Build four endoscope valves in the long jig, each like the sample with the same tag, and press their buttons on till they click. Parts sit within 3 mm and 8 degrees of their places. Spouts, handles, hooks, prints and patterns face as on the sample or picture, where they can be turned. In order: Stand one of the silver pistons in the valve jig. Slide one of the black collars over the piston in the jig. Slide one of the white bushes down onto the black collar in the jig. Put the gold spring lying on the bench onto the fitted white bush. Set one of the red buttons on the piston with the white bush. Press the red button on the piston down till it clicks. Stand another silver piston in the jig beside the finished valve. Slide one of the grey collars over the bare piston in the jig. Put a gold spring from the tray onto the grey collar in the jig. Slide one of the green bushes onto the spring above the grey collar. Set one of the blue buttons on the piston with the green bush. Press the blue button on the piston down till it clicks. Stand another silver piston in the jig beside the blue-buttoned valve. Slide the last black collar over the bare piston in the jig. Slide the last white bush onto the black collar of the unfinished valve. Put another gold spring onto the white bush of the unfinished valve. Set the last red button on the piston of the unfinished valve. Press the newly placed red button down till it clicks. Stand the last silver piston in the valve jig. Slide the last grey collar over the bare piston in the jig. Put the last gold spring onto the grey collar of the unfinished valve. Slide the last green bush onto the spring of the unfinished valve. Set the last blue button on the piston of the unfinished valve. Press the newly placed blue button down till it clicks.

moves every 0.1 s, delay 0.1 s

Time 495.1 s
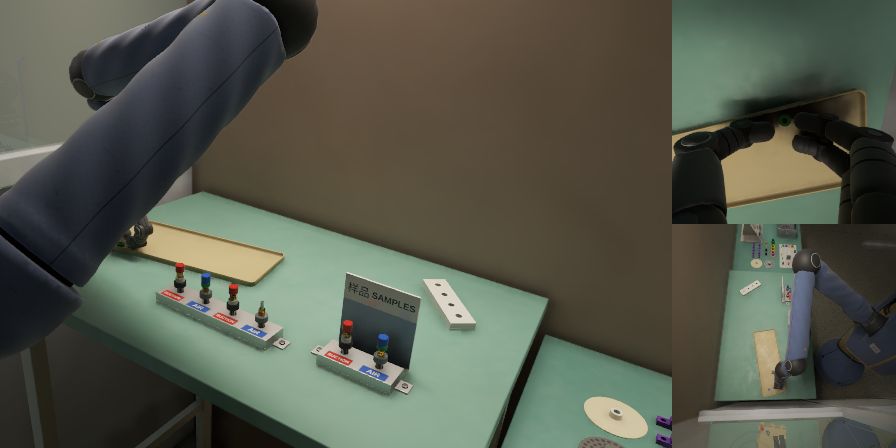C522 R401624504500600500421500562021t500477658i515521660m485521660e479502432

Rt500506500i500495500
Ri500495500m500495500
R499498499t500504500i500495500m500495500
Ri500495500m500495500
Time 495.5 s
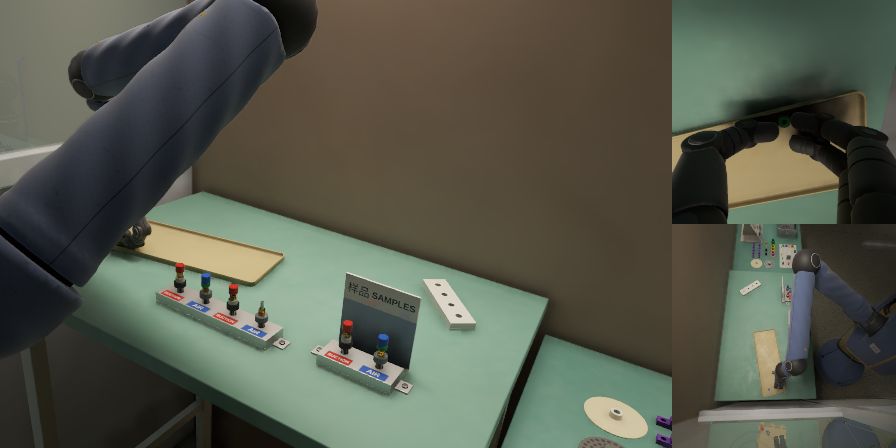C522 R401624504500600500421500562010t500483658i515516660m485516660e479502432

Rt500503500
Rt500499500i500499500m500499500
Rt500501498i500498498m500499499
hold
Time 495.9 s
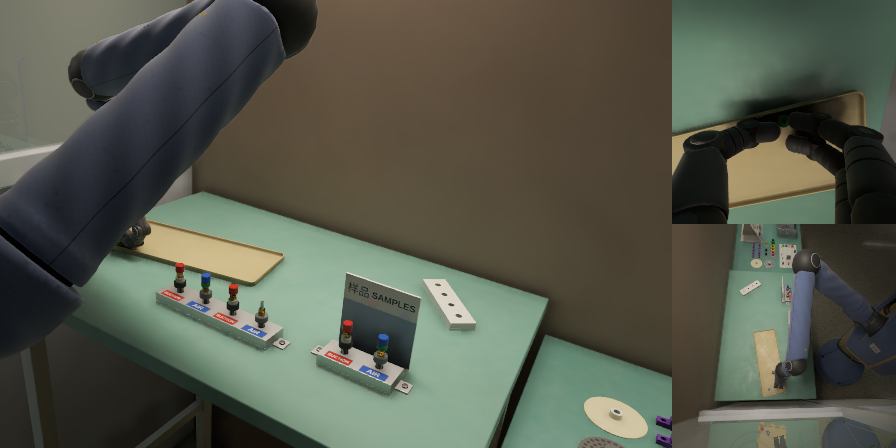C522 R401624504500600500421500562006t500484658i515513660m485513660e479502432

Rt500503499i500497499m500498500
Rm500499500
Rm500499500
R499497498
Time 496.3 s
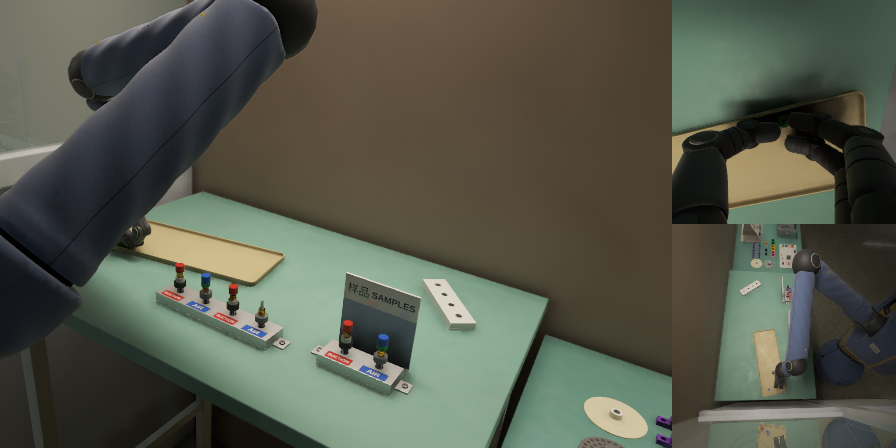C522 R401624504500600500421500562005t500485658i515514661m485512659e479502432

R499491498i500496498
R501483497500499500500m500499500
R510479489500493500500
R520479479500486499500
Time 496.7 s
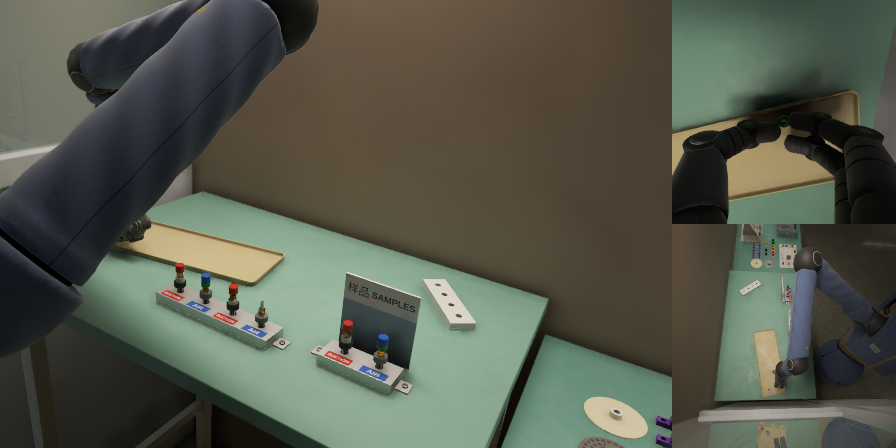C522 R403618502500600500418500558005t500485659i515514661m485511659e481499428

R529480471500481499500
R534481466500477500500
R537483464500475500500e537506462
R537484463499475499500e535507462
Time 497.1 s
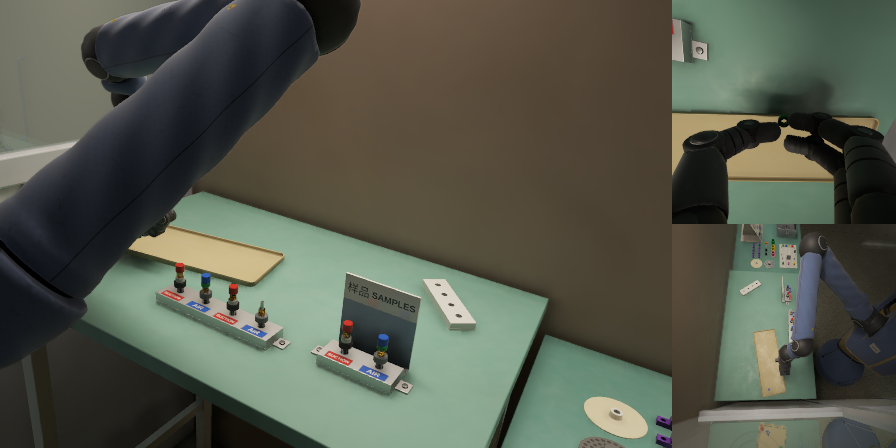C522 R418610489499600501404499528005t500485659i515514661m485511659e496499412

R537485463499475498500e533508462
R537485464499475498500
R536486465499476499500
R535487465499477499500
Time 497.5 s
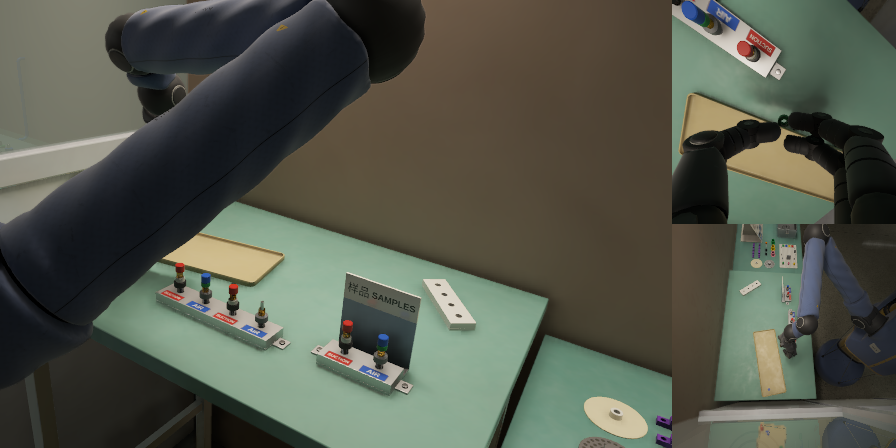C522 R435604474499600501400499490005t500485659i515514661m485511659e512504394

R532490468499479498500
R528493472499481498500e522518474
R526495474499482498500e519516474
R526498474499482498500e514508469
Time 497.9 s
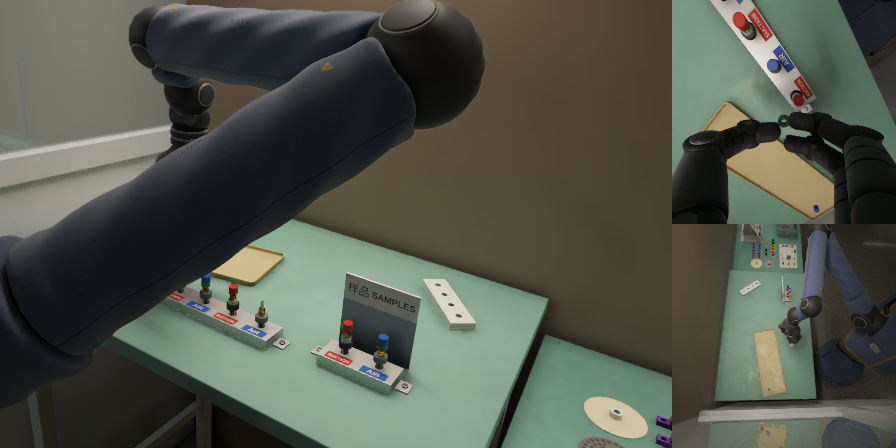C522 R448601461499600501408499461005t500485659i515514661m485511659e523512380

R526499474499482499500e508498463
R527500473499482499500e502489456
R528500471500481498500e496481449
R529500470500480499500e489475445
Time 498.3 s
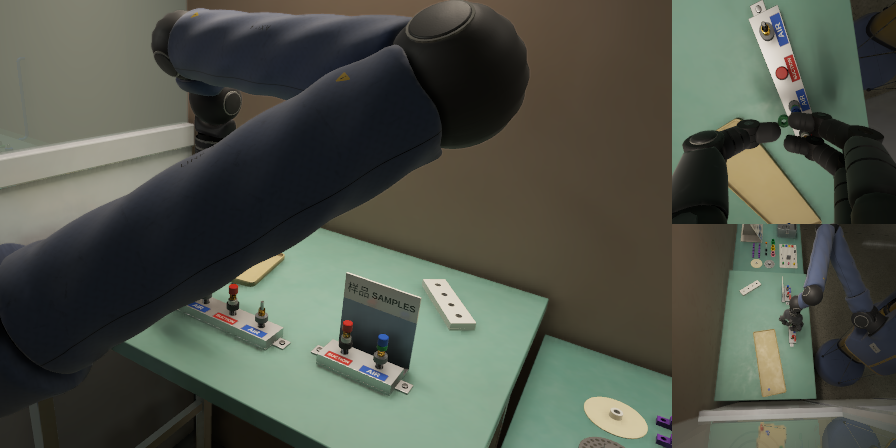C522 R461602450500600500423500436005t500485659i515514661m485511659e525508360

R531501470500480499500e483472444
R531502470500480499500e478471446
R525504475500483499500e481479458
R518505482500488499500e492494475
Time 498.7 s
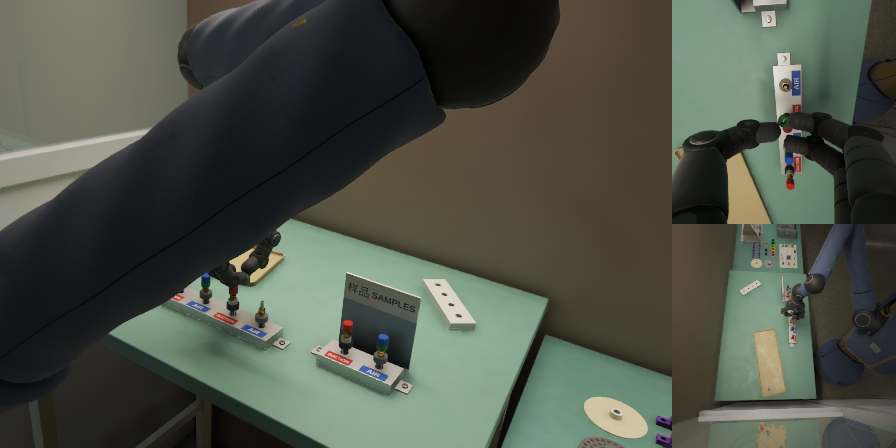C522 R474604438500600500445500416005t500485659i515514661m485511659e517496337

R510505490500493500500e501503487
hold
R499499499
hold
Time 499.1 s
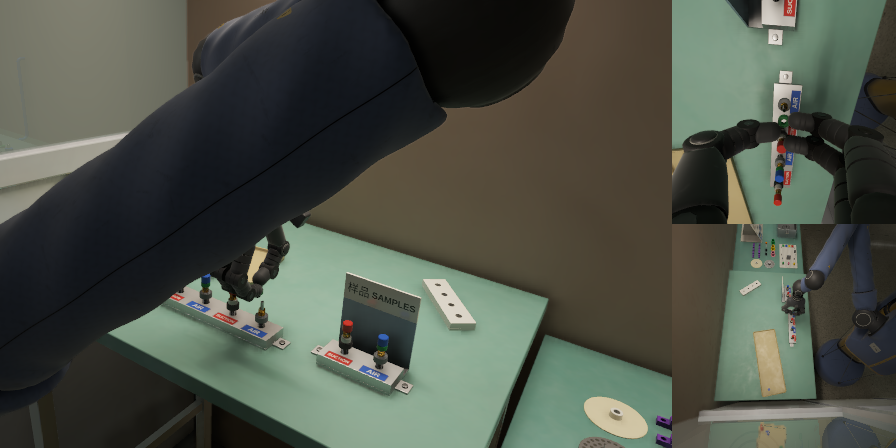C522 R477605435499600500450500413005t500485659i515514661m485511659e517497333

hold
hold
hold
R499499500
hold
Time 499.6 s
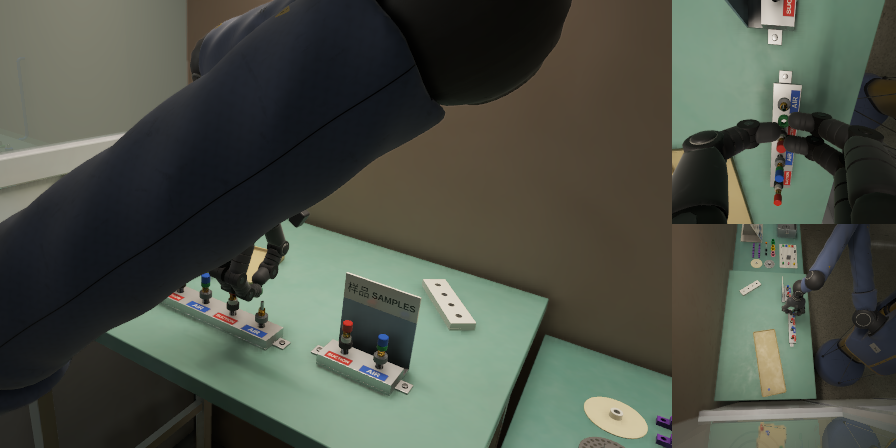C522 R477605435500600500450500413005t500485659i515514661m485511659e517497334

hold
hold
R502500497
R506502496
R505503496
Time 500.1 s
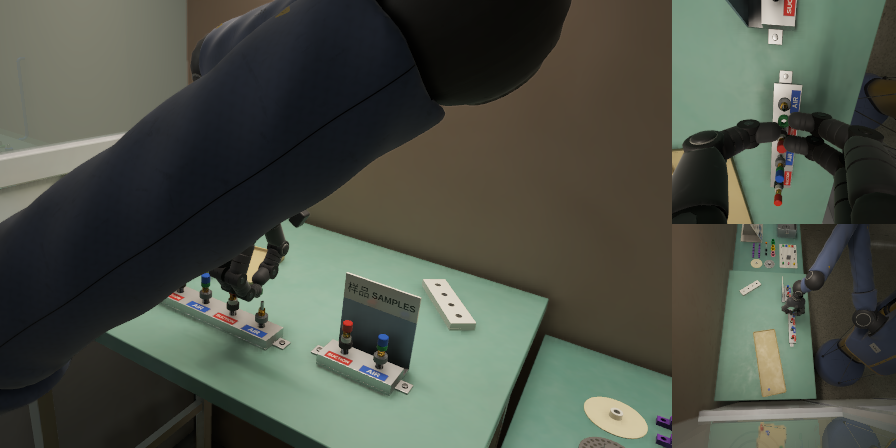C522 R478606435500600500450500413005t500485659i515514661m485511659e517497333

R503504498
R500503499
R499502499
R499501499
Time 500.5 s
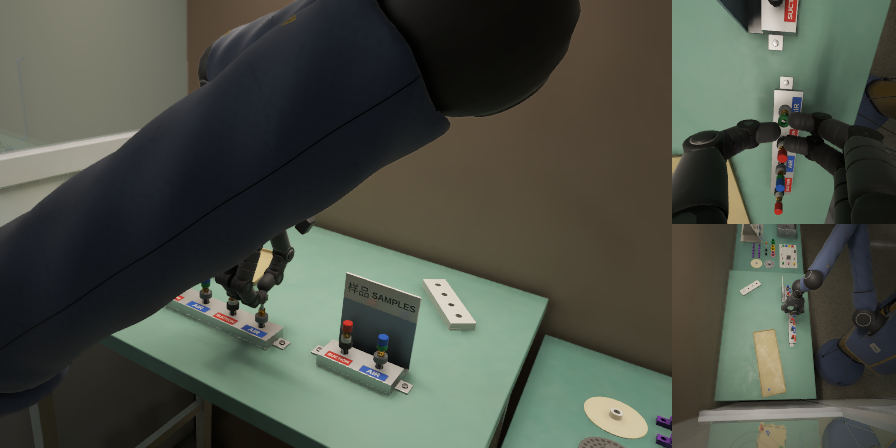C522 R479608435499600500450500413005t500485659i515514661m485511659e518498333

R498501499
R498501500
R499501500
R499501499
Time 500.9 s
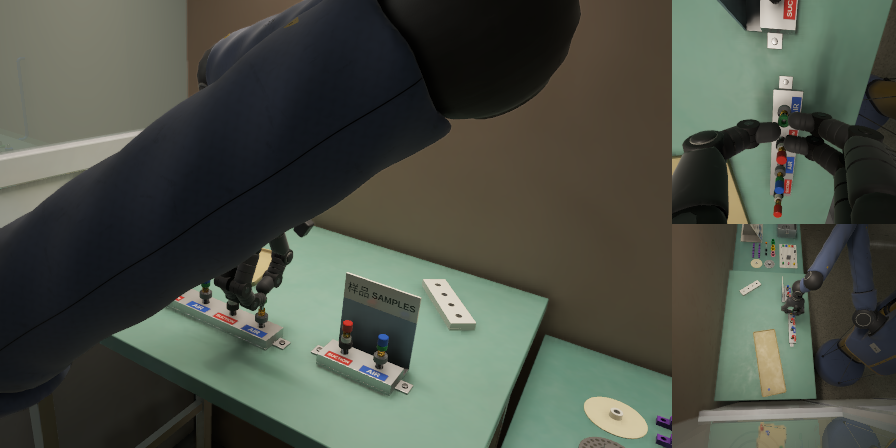C522 R479609435500600500450500413005t500485659i515514661m485511659e518499333

R499501499
hold
hold
hold
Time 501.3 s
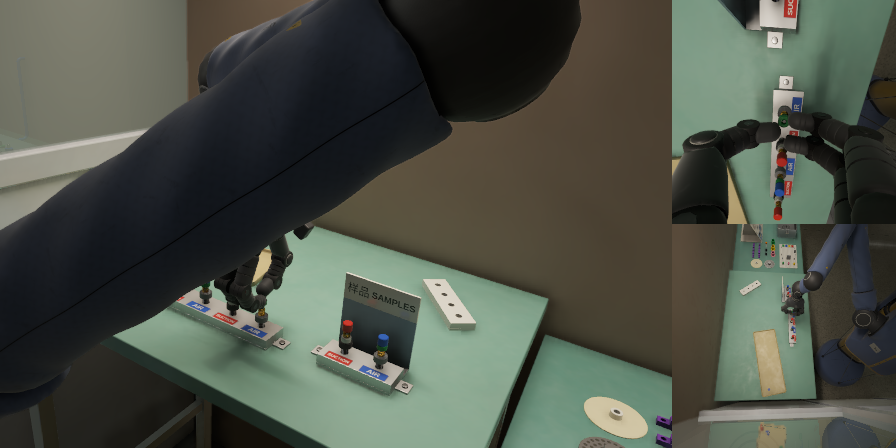C522 R479610435499600500450500413005t500485659i515514661m485511659e519499334

R499502499
R499504499
R499504499
R499502499
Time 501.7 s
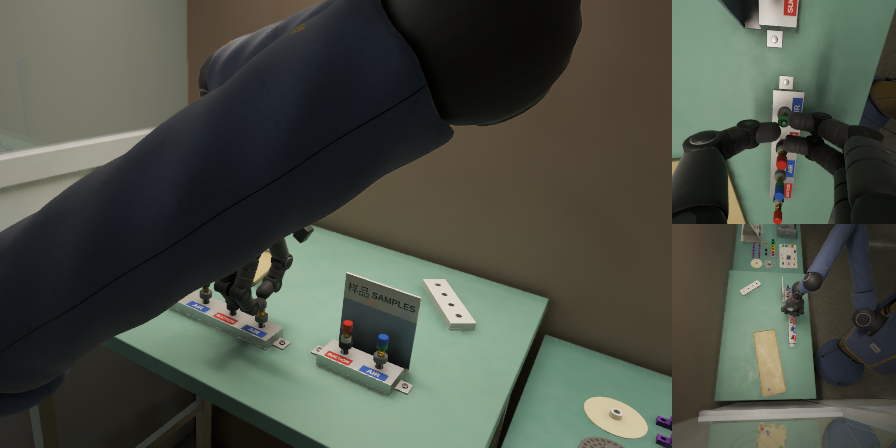C522 R479611435499600500450500413005t500485659i515514661m485511659e519500334

hold
hold
Rt500501499i500497499
R500500499t500500499i500499500
R500499499t500498500i500502500m500502500
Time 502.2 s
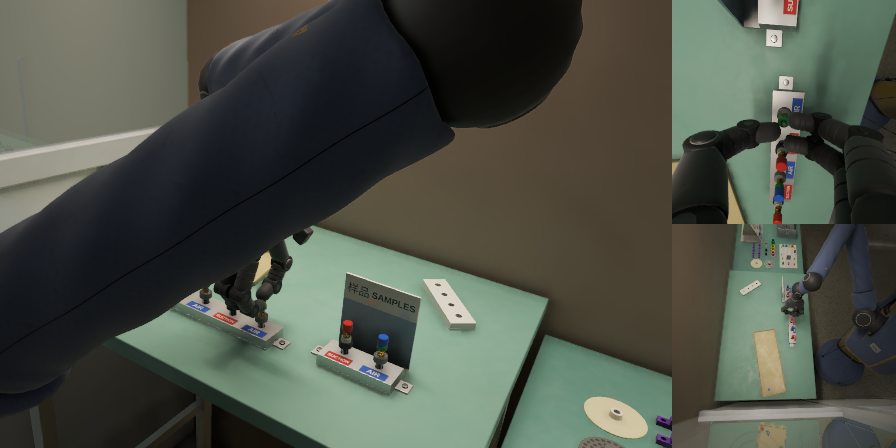C522 R479612435500600500450500413005t500484659i515514660m485511659e520500334

R499496500t500497500i500504500m500503500
R497488501t500496500i500505500m500505500
R494481504t500494500i500506500m500508500
R485481514500498499500t500496500m500507501
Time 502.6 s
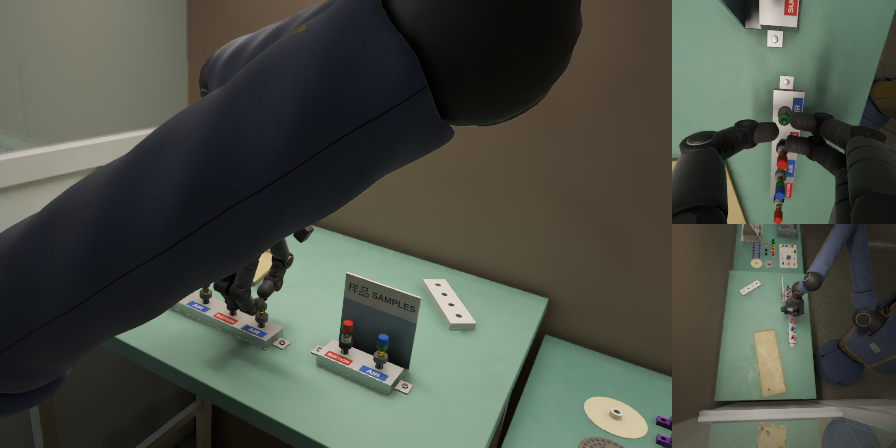C522 R479609435500600500450500413012t500481658i515517660m485514659e518498334

R475486526500497500500
R467492535500497500500m500503501
R464495539500497500500e491490550
R463496539500497500500e487489550
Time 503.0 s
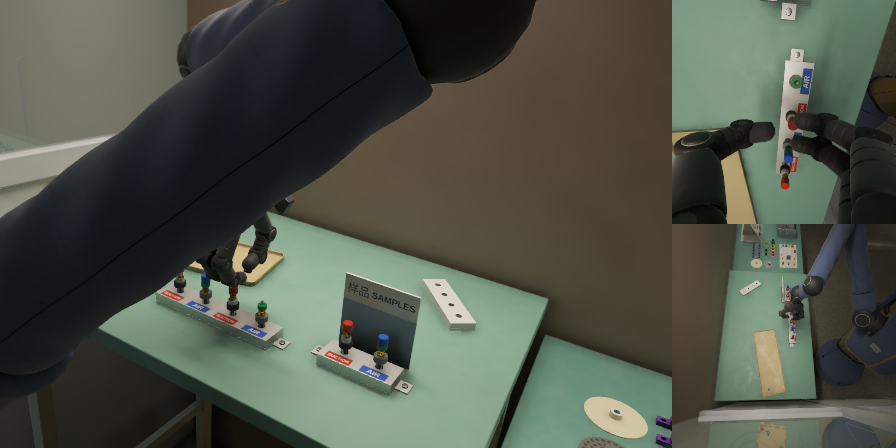C522 R467604447501600500454500411020t500478658i515521660m485520660e513492353

R463496539501496501500e486491548
R464498538501496501500
R464499538501497501500
R464501539501497501500
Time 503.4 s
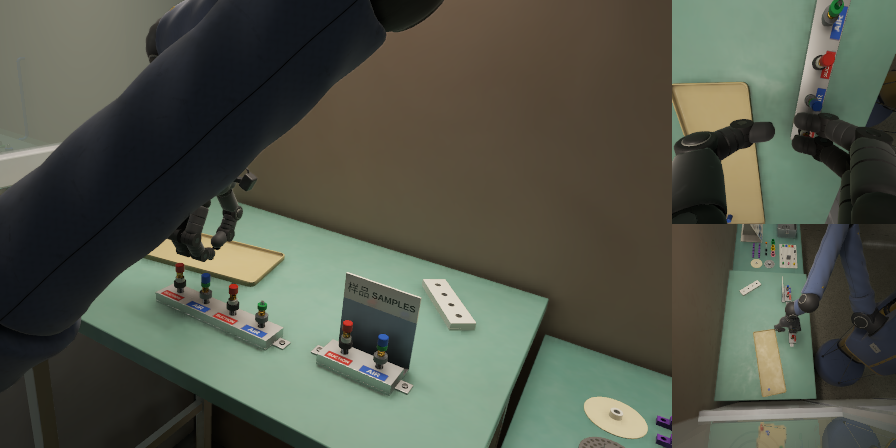C522 R450603465501600499459499409020t500478658i515521660m485521660e503486375

R463502539501496501500
R464504538501496501500
R464505538502497501500
R465506537502497501500
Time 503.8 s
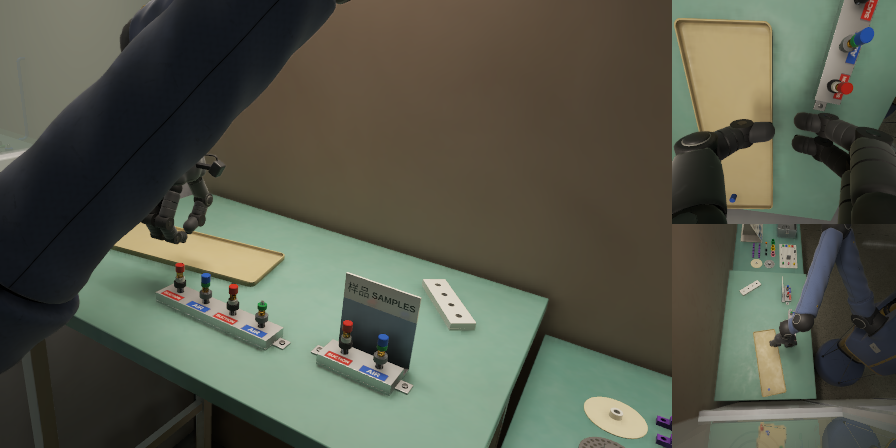C522 R434606482501600499464499407020t500478658i515521660m485521660e490483395

R466506537501497501500e478506542
R466506537501496501500e483514544
R467506536502496500500e480512542
R467506536502497500500e477511541
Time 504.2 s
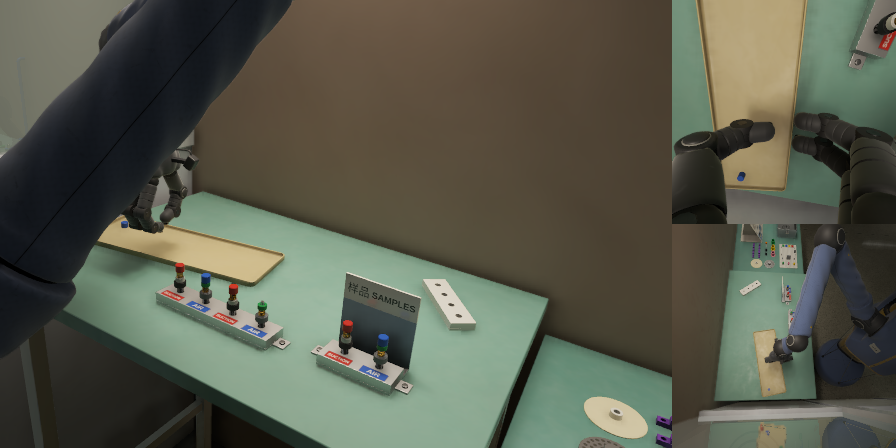C522 R418609499500600499469499405020t500478658i515521660m485521660e478486414

R466507536501497501500e480518542
R465508537501497501500e484526545
R465509538501497501500e482528545
R468509535501497500500e482528542
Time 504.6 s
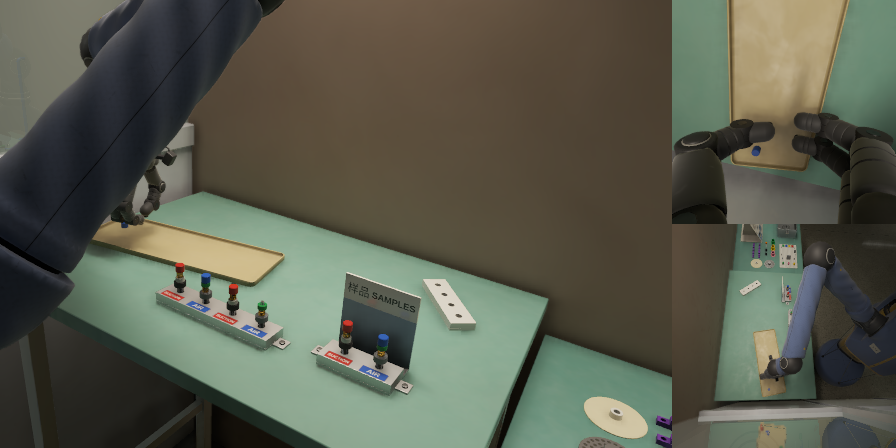C522 R402613515500600499473499404020t500478658i515521660m485521660e467494433

R471509530501497500500e485530539
R478509522e489525529
R487510513501499500500e492516518
R494507505
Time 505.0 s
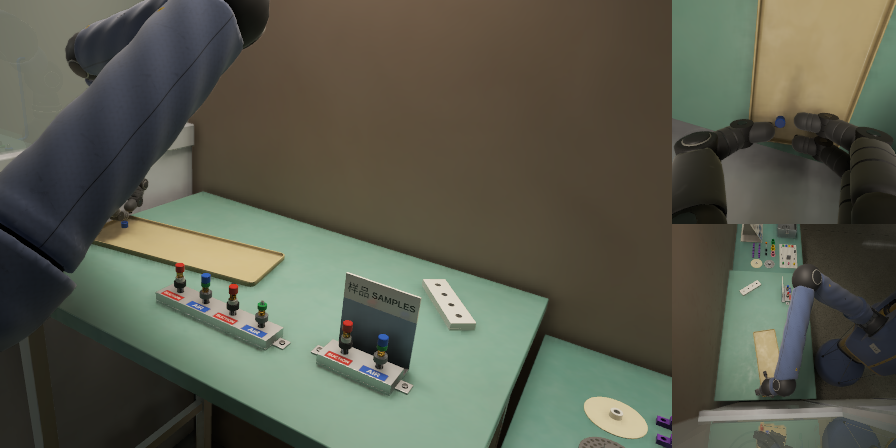C522 R391619527500600499477499403020t500478658i515521660m485521660e461503445

R498501501
R499499499
hold
hold
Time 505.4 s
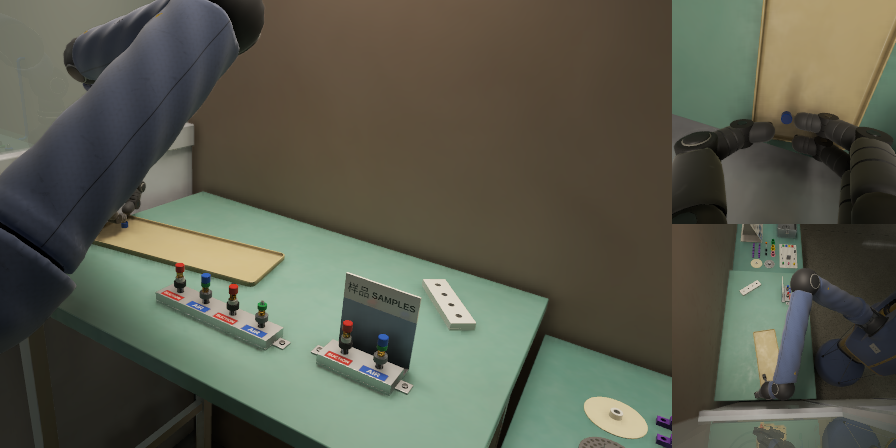C522 R390620528500600500477500403020t500478658i515521660m485521660e460504446

R499500498
R498502497
R498504497
R499504498e506511506
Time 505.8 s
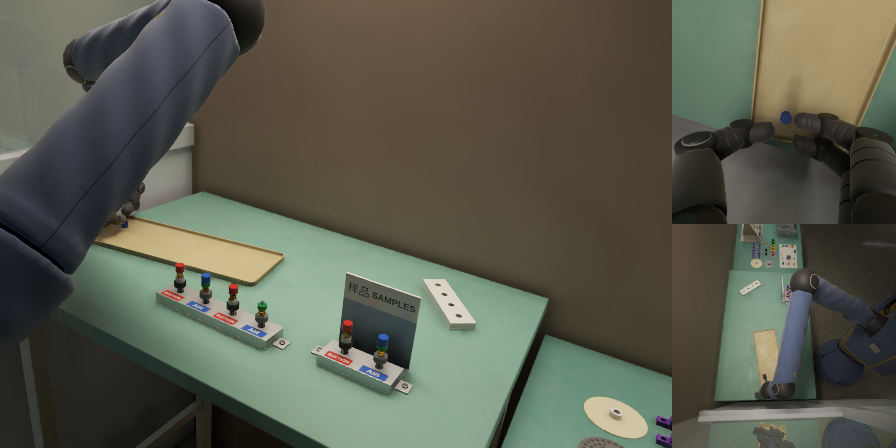C522 R390621528500600500477500403020t500478658i515521660m485521660e460504446

R500504498e508515507
R500503499e506514507
R499502499500499500500e503510505
hold
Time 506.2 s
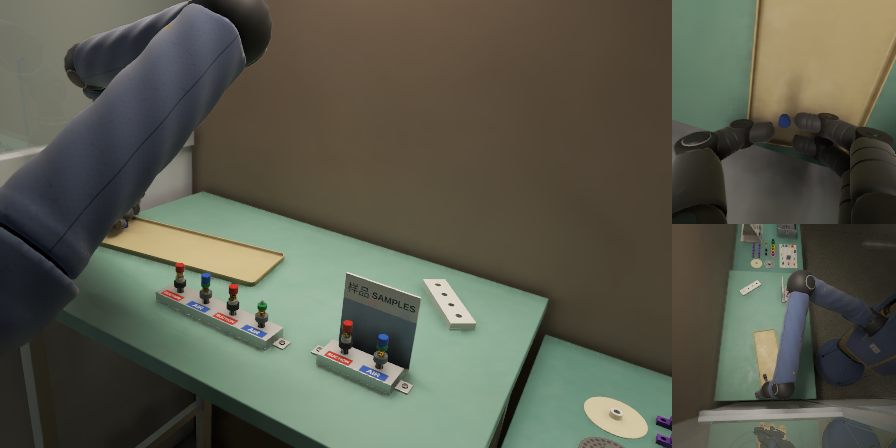C522 R390624528500600500477500403020t500478658i515521660m485521660e463509448

hold
hold
R500498498t500502500i500498500m500498500
Rt500506500i500494500m500495500
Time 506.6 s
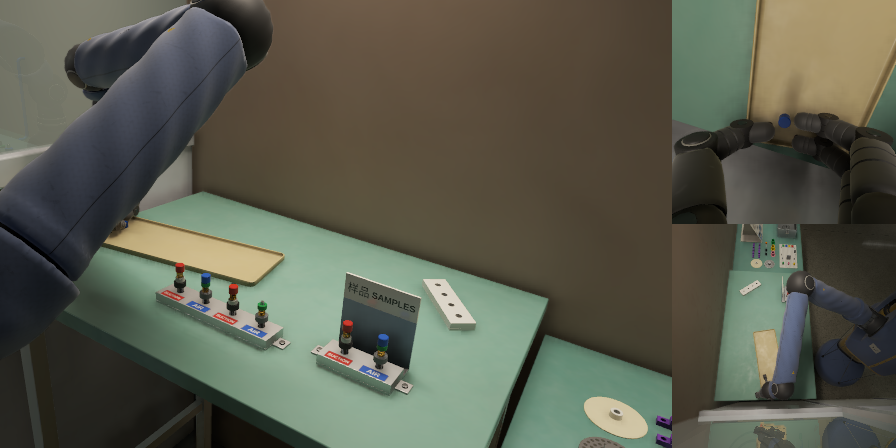C522 R390624527500600500478500402020t500478658i515521660m485521660e463509448

R500498498
Ri500494500m500495500
Rt500503500i500496500m500495500
Rt500503500
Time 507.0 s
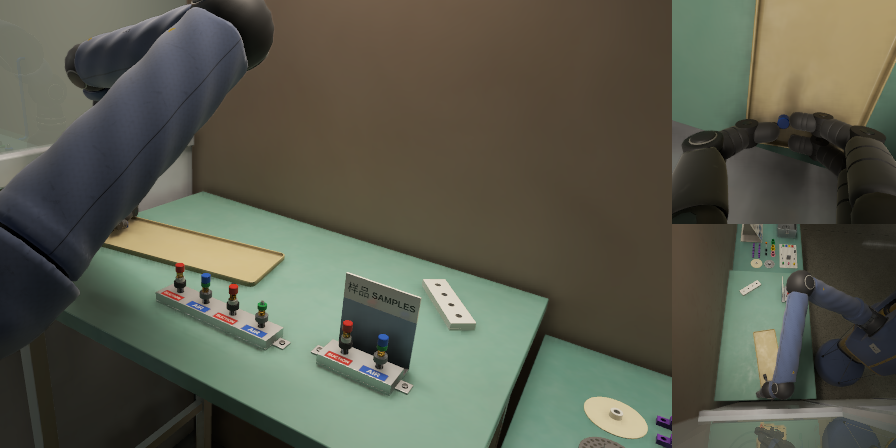C522 R390624527500600500478500402009t500483659i515514661m485515660e464509448

Rt500499499i500499499m500500499
Rt500500498i500497498m500500499
Rt500501498m500499499
hold
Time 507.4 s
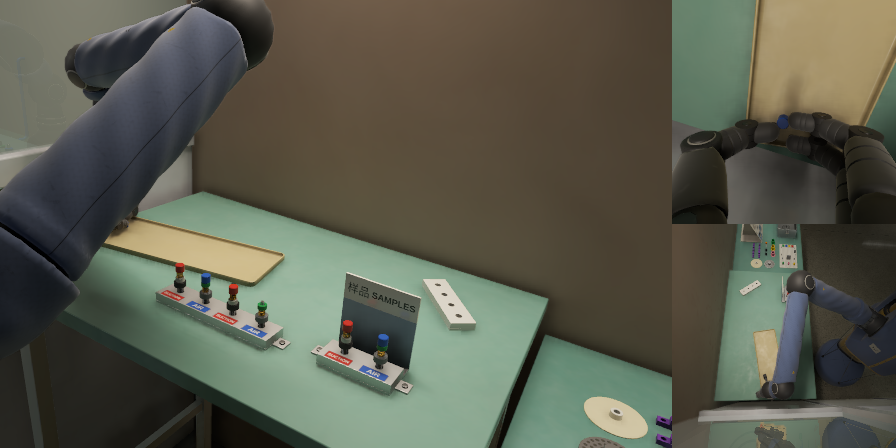C522 R390624527500600500478500402008t500483658i515513660m485514659e463509448

Rt500503499i500497499m500498499
hold
R500497499
R500491499t500503499m500499500
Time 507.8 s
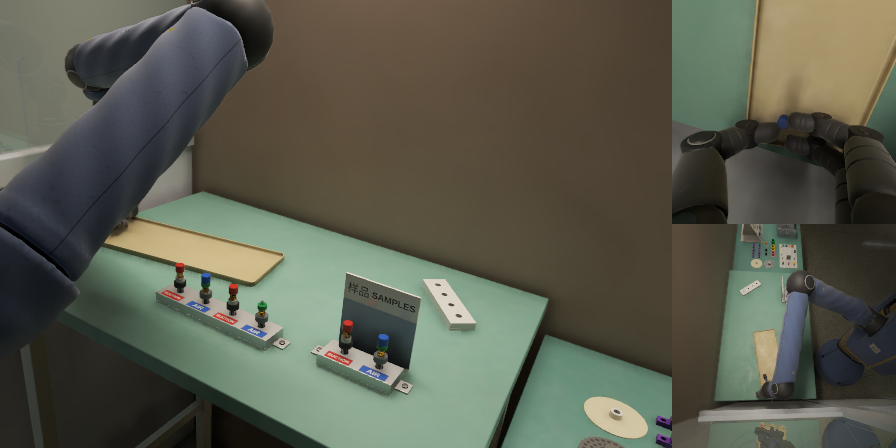C522 R390623527500600500478500402006t500483658i515513660m485512659e464509448

R501484497i500496499
R509480487500501500500
R519481477500502500500m500499500
R527483468500503500500e535500478
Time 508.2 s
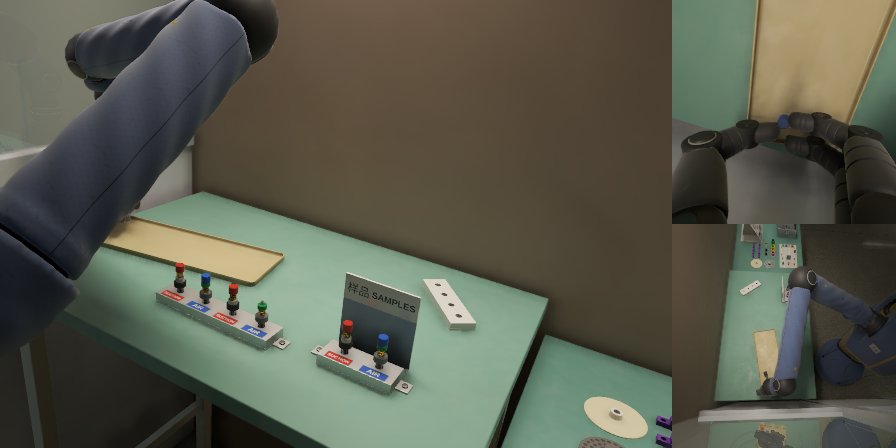C522 R395616523500600500476500403006t500484658i515513661m485511659e469505442

R532486462500504500500
R534489460500503500500
R534489460499503499500
R534489460499504499500e538509471
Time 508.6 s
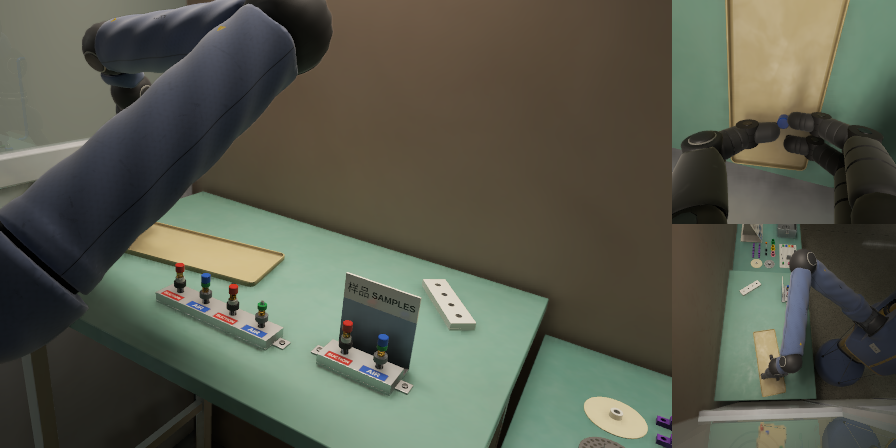C522 R410611506499600501471501404005t500484658i515513661m485511659e488506429

R534490460499504499500e540514470
R535491459499503500500
R534490460499503499500
R531491464499503499500
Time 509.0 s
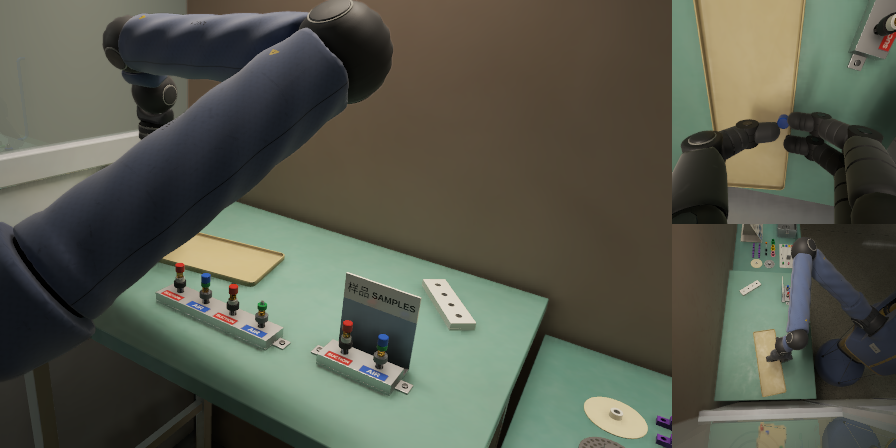C522 R426607489499600501466501406005t500484658i515513661m485511659e507513414

R527493468498503499500e523507471
R525494470498503499500e517498468
R524493471499503499500e515495466
R524493472e514496466
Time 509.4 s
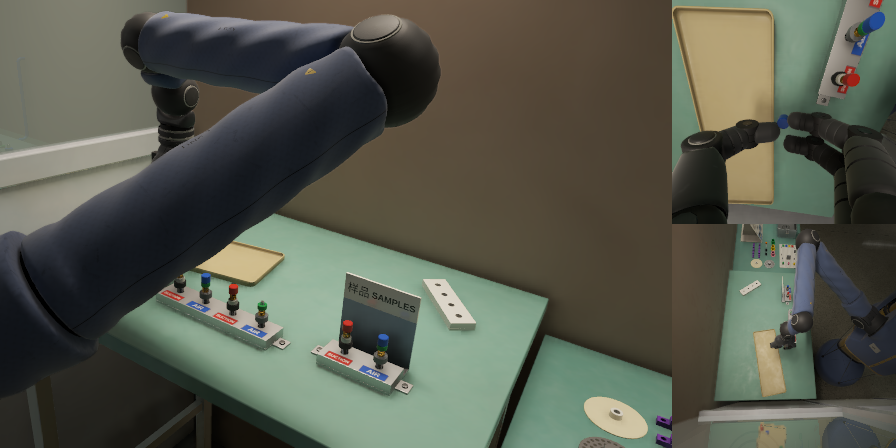C522 R438605476499600501462500408005t500484658i515513661m485511659e517514399

R524494472499502499500e513497466
R524495471499503499500e512498465
R524495472499503499500e512499463
R524495472499503499500e511499463
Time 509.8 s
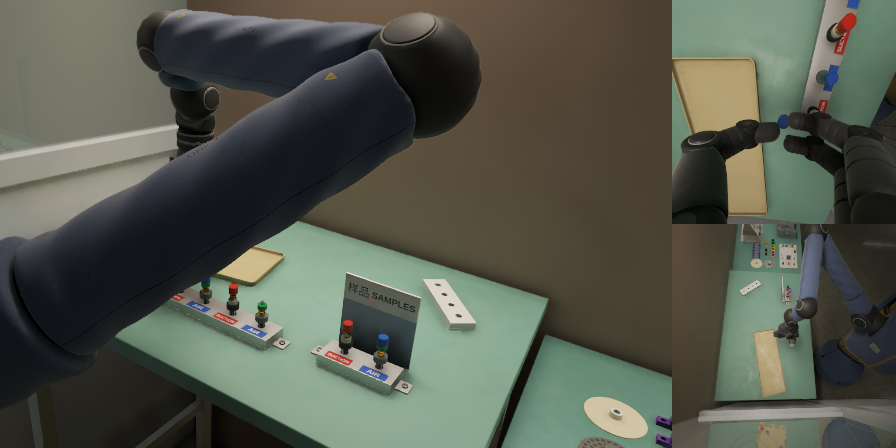C522 R450603464499600500458500409005t500484658i515513661m485511659e523513382

R523496472e509497462
R523496472500502499500e504491458
R525497471500503499500e498484452
R526497469499503500500e492477446
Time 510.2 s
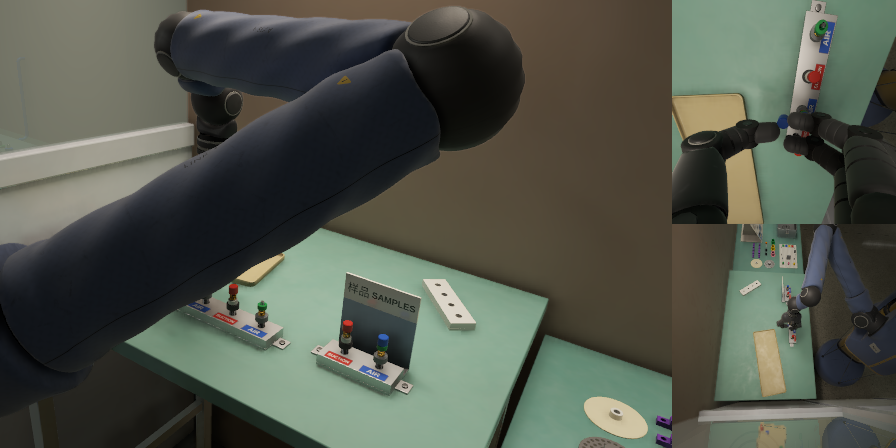C522 R461602452500600501455500411005t500484658i515513661m485511659e525509363

R527498468499503500500e486474444
R528501468500503499500e483474445
R526503470500502499500e489486453
R519504477500502500500e498500470
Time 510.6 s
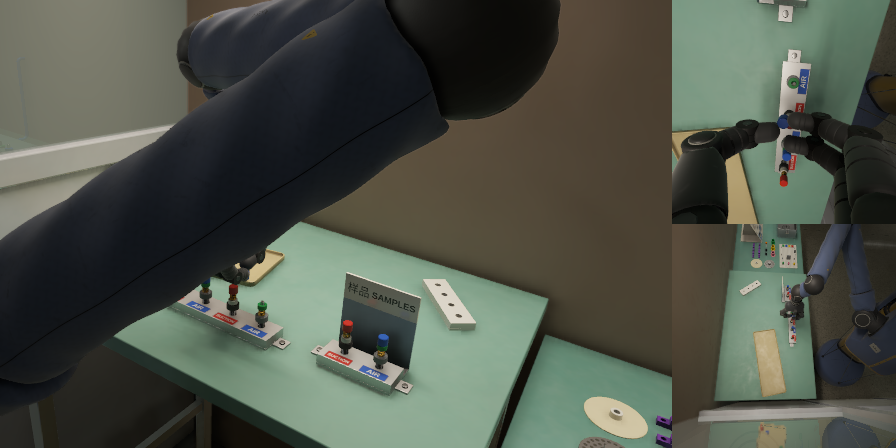C522 R474603439500600500451500413005t500484658i515513661m485511659e520500339

R512505486
R505503494
R500500498
hold
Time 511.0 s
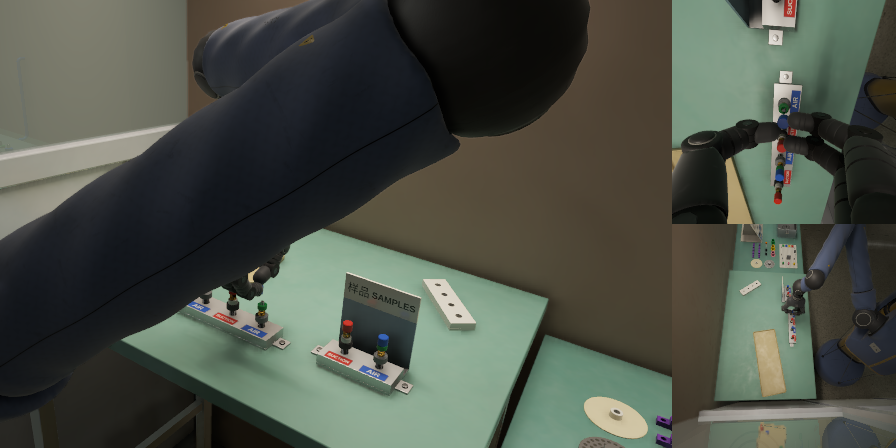C522 R477605435499600500450500413005t500484658i515513661m485511659e520501334

hold
R503501497
R506503495
R505503496
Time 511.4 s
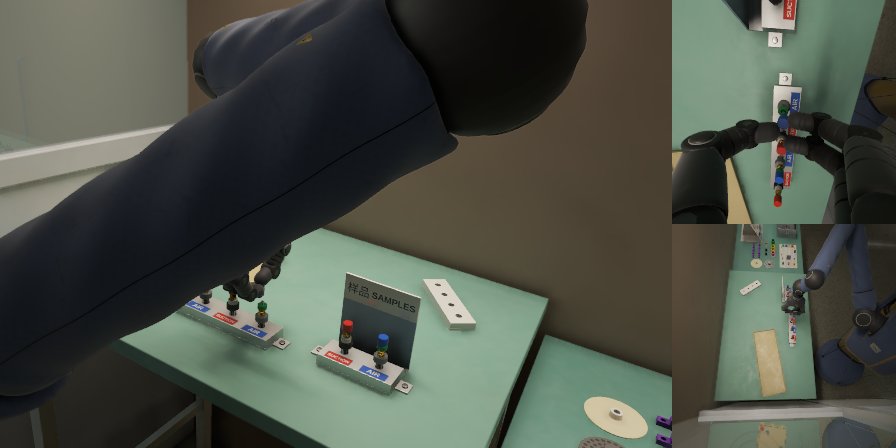C522 R479606434499600500450500413005t500484658i515513661m485511659e521502333

R502502498
R500502499
R499502499t500504499i500495498
R499502499
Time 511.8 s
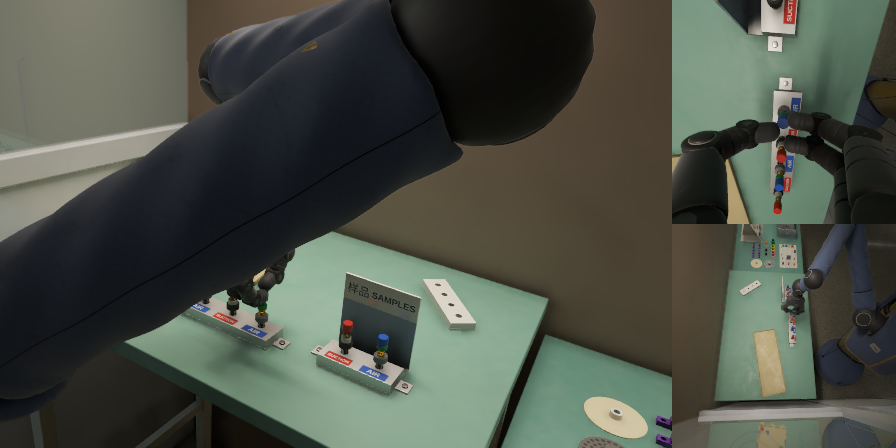C522 R480607434499600500450500413005t500484658i515513661m485511659e521502333

R498501499
R498501500
R498502500
R499502499
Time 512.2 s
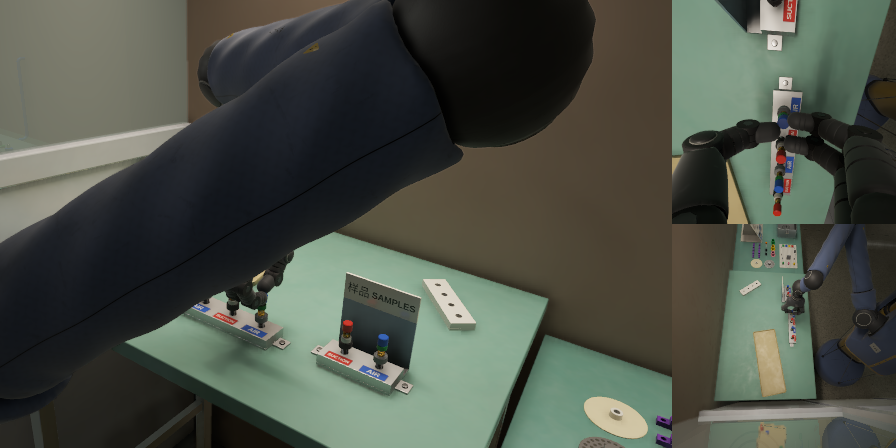C522 R479608434500600500450500413005t500484659i515513661m485511659e522503334

R500503499
hold
hold
hold
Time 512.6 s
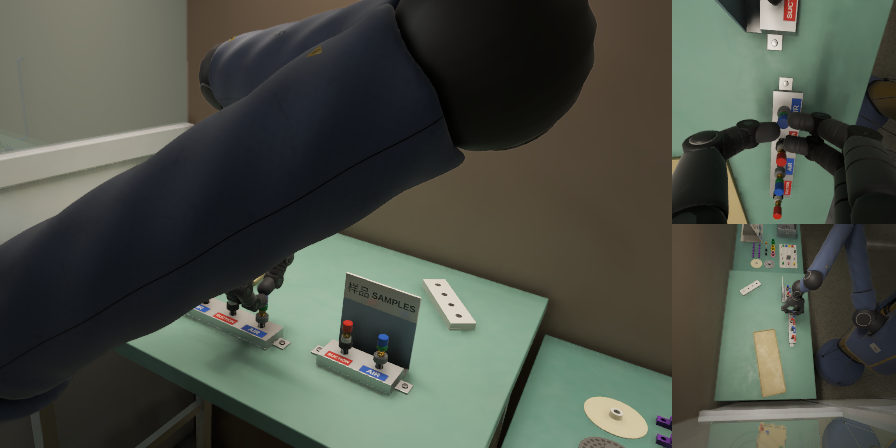C522 R479609434500600500450500413005t500484659i515513661m485511659e522503334

hold
hold
hold
hold
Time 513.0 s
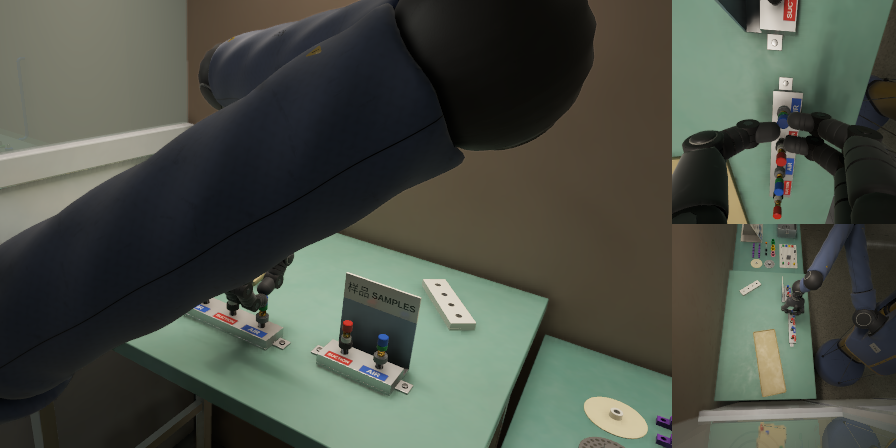C522 R479609434500600500450500413005t500484659i515513661m485511659e522503334

hold
hold
hold
hold
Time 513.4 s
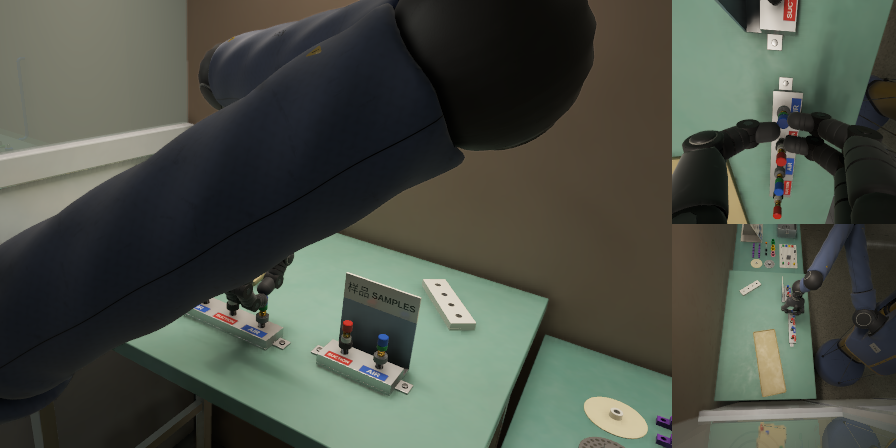C522 R479609434500600500450500413005t500484659i515513661m485511659e522503334

hold
hold
hold
hold
